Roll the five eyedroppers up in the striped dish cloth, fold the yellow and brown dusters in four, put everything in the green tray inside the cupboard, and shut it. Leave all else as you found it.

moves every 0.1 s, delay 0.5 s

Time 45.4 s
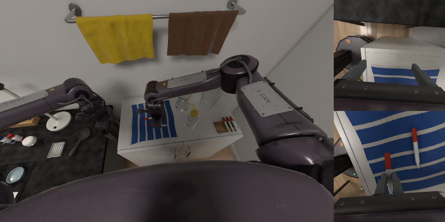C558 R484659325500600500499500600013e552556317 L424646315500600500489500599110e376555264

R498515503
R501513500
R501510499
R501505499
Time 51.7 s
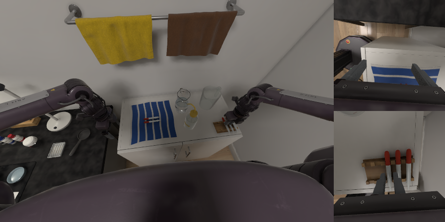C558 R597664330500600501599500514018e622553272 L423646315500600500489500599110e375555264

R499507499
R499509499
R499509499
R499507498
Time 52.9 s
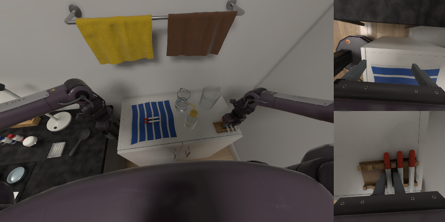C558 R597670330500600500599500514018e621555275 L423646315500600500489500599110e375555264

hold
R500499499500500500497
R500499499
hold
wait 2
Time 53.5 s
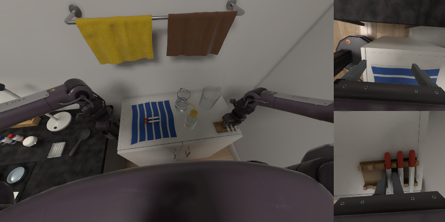C558 R597670330500600500599500514013e621555275 L423646315500600500489500599110e375555264

hold
R498499499
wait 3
R499490499
R499479498
R496474494500497500500
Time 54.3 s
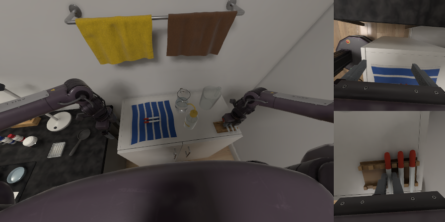C558 R596670330500600500599500514013e621555275 L423646315500600500489500599110e375555264

R491473488500494500500
R481475480500493500500
R472479473500492500500
R466484471500490500500
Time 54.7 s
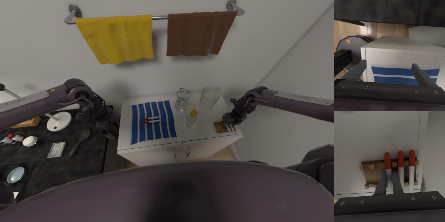C558 R596667330500600500599500514013e621554275 L423646315500600500489500599110e375555264

R462487471500489500500
R460490474500487500500
R459492476500485500500
R457493478500484500500e491498524
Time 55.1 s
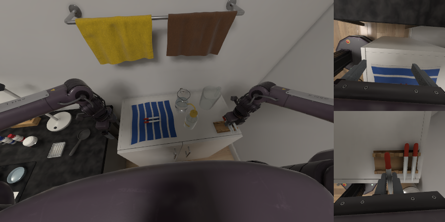C558 R590656323500600500597500523013e624552268 L423646315500600500489500599110e375555264

R456494479499484500500e486496533
R455495482499484500500e481498539
R454497486500484500500e476500543
R454498490500483501500e471501543
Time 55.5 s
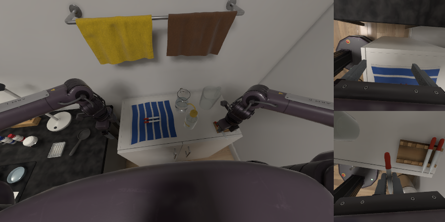C558 R574651312500600501592500540013e625552266 L423646315500600500489500599110e375555264

R455499493500483501500e467500543
R456500495500484500500
R457501496500484500500
R458502497500483500500
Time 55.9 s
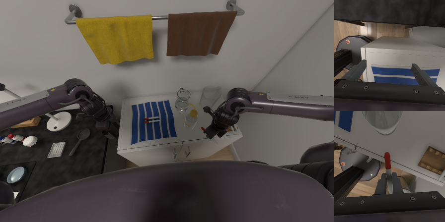C558 R554649304500600500579500562013e619551279 L423646315500600500489500599110e375555264

R459502499500483501500
R459502501500483501500
R458503504500484500500e455502521
R457505510500485500500e454503517
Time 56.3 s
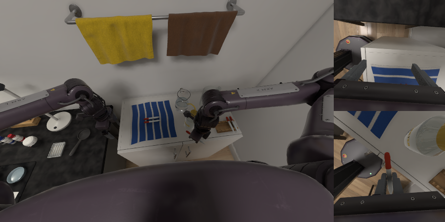C558 R534649301500600500561500580013e604551298 L423646315500600500489500599110e375555264

R457507518500485501500e456503512
R460508522500486501500
R462509526501487500500
R464511528501487500500
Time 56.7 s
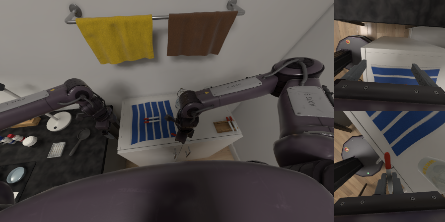C558 R516650301500600500538500593013e586554310 L423646315500600500489500599110e375555264

R466512528500487501500
R471514526500487501500
R475515524501488501500
R480515520501490500500
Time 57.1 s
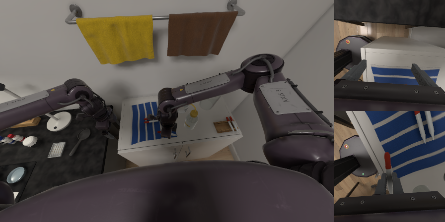C558 R497654310500600500517500599013e567555316 L424647315500600500489500599110e376555264

R485516515500492500500
R488517511500495501500
R492518509501497501500
R495516507501498500500e485507495
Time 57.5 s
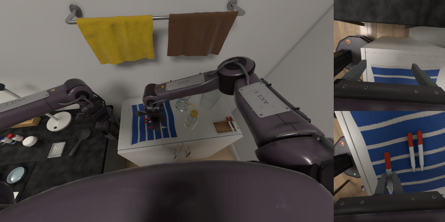C558 R483660322500600500497500600013e551558317 L424647315500600500489500599110e376555264

R498511507501498500500
R500507506
R501505504
R500502504
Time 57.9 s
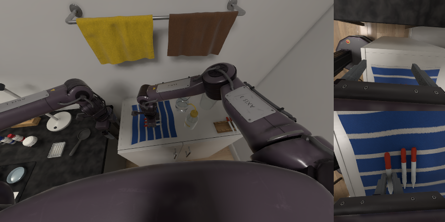C558 R476668329500600499486501599013e540562315 L424647315500600500489500599110e376555264

R500500505
R501499505
R501499504
hold
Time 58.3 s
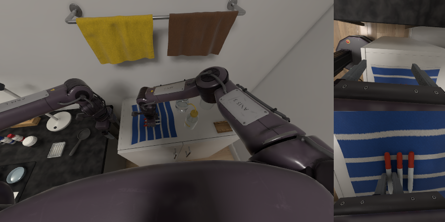C558 R475673332500600500484500599013e536564314 L424646315500600500489500599110e376555264

hold
R501499499
hold
hold
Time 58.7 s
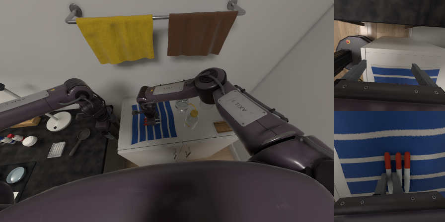C558 R474673334500600500484500599013e535565313 L424646315500600500489500599110e376555264

R501499499500500500505
hold
hold
hold
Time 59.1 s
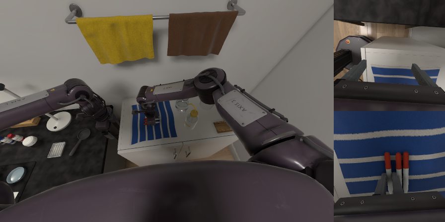C558 R474673335500600500484500599013e534565313 L424646315500600500489500599110e376555264

hold
hold
hold
hold
R503500499
